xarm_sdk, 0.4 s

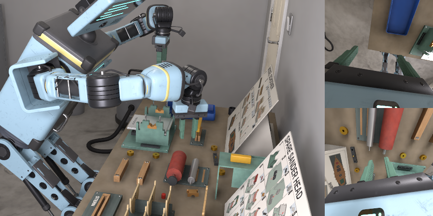R 578 -225 111, -2 3 -100, -92 -39 0, 31. L 386 281 211, 0 0 -100, 0 -100 0, 110. Base. Camera 713 -1554 752, -16 91 -38, 98 19 4
right.set_servo_cartesian([577.6, -224.5, 110.6, 179.9, 2.2, -67.2])
right.set_gripper_position(236)
left.set_servo_cartesian([385.5, 280.8, 211.4, 179.9, -0.2, 0.0])
left.set_gripper_position(850)
base.move(0.0, 0.0, 0.0)

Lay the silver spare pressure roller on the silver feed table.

right.set_servo_cartesian([613.3, -292.8, 71.9, 180.0, 0.0, -87.5])
left.set_servo_cartesian([385.7, 280.9, 211.3, 179.9, -0.1, 0.0])
